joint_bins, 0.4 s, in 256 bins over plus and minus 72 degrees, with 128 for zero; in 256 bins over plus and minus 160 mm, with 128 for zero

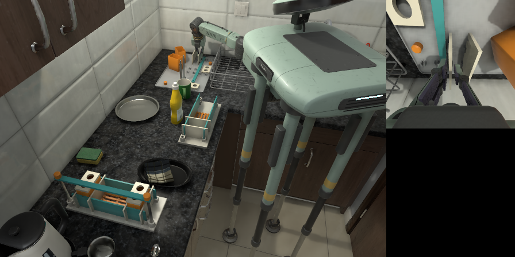R joints 5 96 -90 41 74 -84 -117, 979 150 65, 34 -17 -93, 45 89 0, 15. Torso joints 612. Base. Camera -719 579 907, 74 -17 -65, -22 -98 0

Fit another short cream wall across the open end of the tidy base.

128 128 128 128 128 128 128 0 128 128 128 128
